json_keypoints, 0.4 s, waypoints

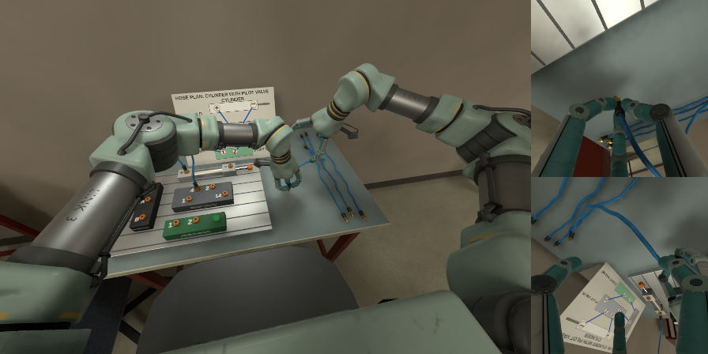R 579 -255 190, 36 22 -91, -49 87 2, 120, tips 0 -67 147, 60 34 147, -59 34 147. L 493 -171 74, 4 -26 -96, 100 9 2, 8, tips 0 11 146, 12 -7 146, -11 -6 146. Base. Head -10 48. Camera 104 -16 575, 66 -11 -75, -17 -98 0
{"right": {"points": [536.3, -281.9, 298.6, 613.4, -316.2, 188.3, 544.9, -194.3, 191.2], "thumb": [0.0, -67.3, 146.8], "index": [59.7, 34.5, 146.9], "middle": [-58.5, 33.9, 146.6]}, "left": {"points": [488.4, -139.6, 189.8, 507.6, -169.6, 74.3, 479.2, -172.0, 73.8], "thumb": [0.0, 11.2, 146.1], "index": [11.6, -6.5, 146.2], "middle": [-10.5, -6.3, 146.1]}, "base": [0.0, 0.0, 0.000], "head": [-0.175, 0.838]}

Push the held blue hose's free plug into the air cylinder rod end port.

{"right": {"points": [552.0, -324.1, 293.0, 633.1, -328.7, 188.4, 551.9, -251.9, 182.0], "thumb": [0.0, -58.6, 147.0], "index": [45.0, 25.5, 146.9], "middle": [-42.3, 24.1, 146.6]}, "left": {"points": [482.7, -127.0, 266.4, 493.8, -155.4, 149.9, 474.0, -152.8, 149.1], "thumb": [0.0, 0.5, 140.6], "index": [-3.0, 1.4, 137.6], "middle": [2.0, 1.9, 138.8]}, "base": [0.1, 0.0, 0.000]}
